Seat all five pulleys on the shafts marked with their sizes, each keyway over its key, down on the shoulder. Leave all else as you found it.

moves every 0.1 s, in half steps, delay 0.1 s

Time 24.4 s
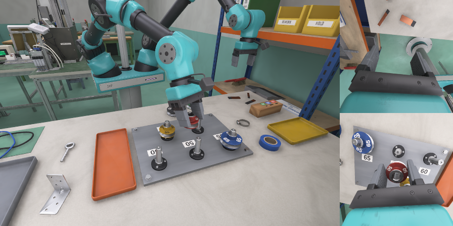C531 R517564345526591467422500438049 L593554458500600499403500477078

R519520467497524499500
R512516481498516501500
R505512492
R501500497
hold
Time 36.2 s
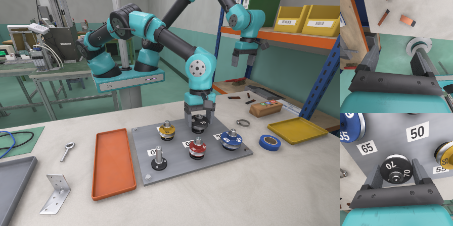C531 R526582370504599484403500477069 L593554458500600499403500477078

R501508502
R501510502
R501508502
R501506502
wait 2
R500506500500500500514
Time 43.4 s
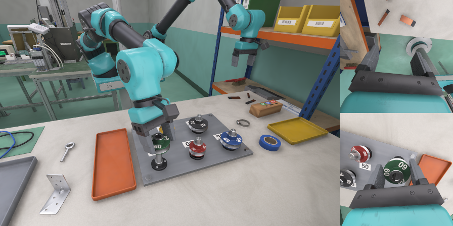C531 R493569329524594475427500431059 L593554458500600499403500477078

R500510500
R500508500
R500512500
R500512500
R500510500
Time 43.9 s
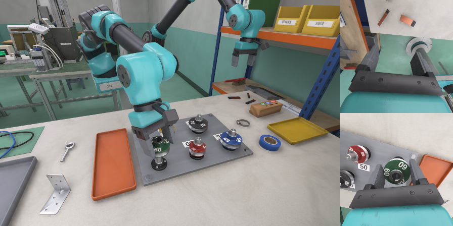C531 R493572329524594476427501431059 L593554458500600499403500477078

R500514500
R500512500
R502510499
R502508499
R502510499
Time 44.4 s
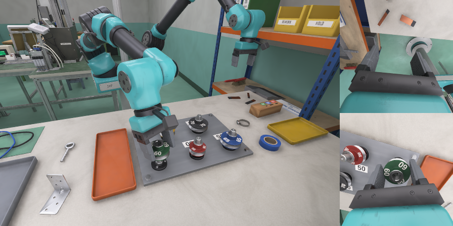C531 R493575329524594476427501431059 L593554458500600499403500477078

R502510499
R502510499
R502510499
R502512499
R502510499
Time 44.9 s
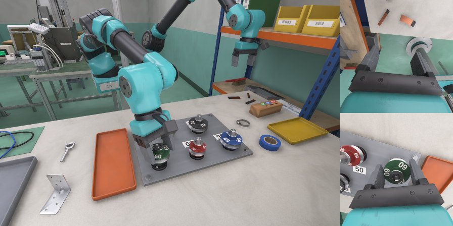C531 R493578329524594476427501431059 L593554458500600499403500477078

R502510499
R502510499
R502510499
R502510499
R502510499
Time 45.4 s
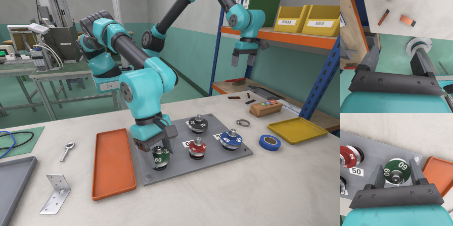C531 R493582329524594476427501431059 L593554458500600499403500477078

R502508499
hold
R502504499
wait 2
R502504499500500500514
hold
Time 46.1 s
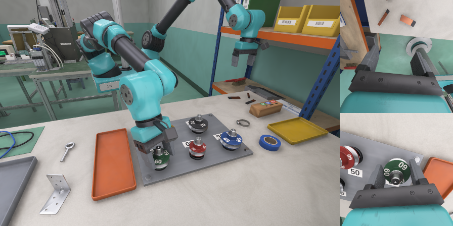C531 R493583329524594476427501431060 L593554458500600499403500477078

R500500500
R500492500
R500472500
R499450503501502502500
R495428508501508504500
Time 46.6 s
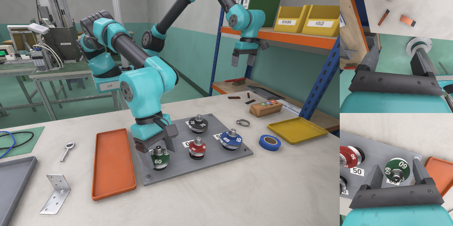C531 R493579329524594476427501431073 L593554458500600499403500477078

R490418519505510507500
R479414534507512506500
R471422552507512506521
R462438568507512506500
R458454580508514505500
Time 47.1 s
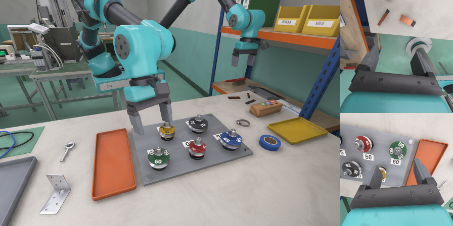C531 R488558338517596478421500439081 L593554458500600499403500477078

R454468586508514503500
R452478589508512503500
R454488582508512505500
R460492575508510503500
R468496561505508502500
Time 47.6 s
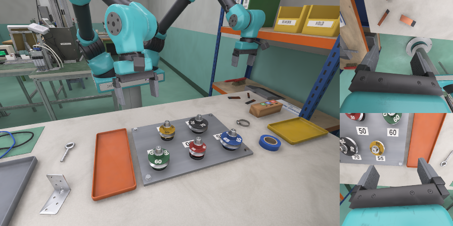C531 R476551360510598482414500449094 L593554458500600499403500477078

R474498549505506502500
R487502527
R495500508503502501500
hold
hold
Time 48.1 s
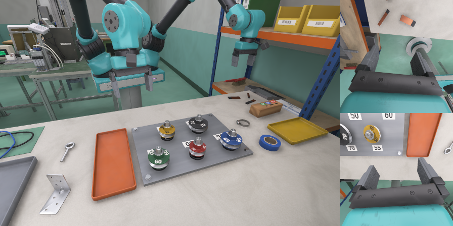C531 R471551369508598485412500453094 L593554458500600499403500477078

hold
hold
hold
hold
hold
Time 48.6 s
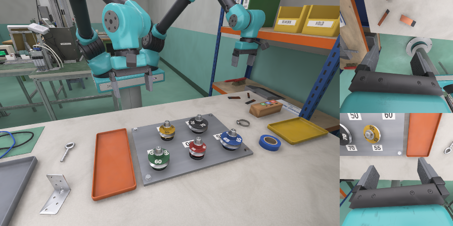C531 R471551369508598485412500453094 L593554458500600499403500477078

hold
hold
hold
hold
hold
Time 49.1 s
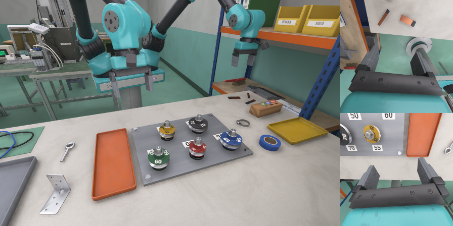C531 R471551369508598485412500453094 L593554458500600499403500477078

done
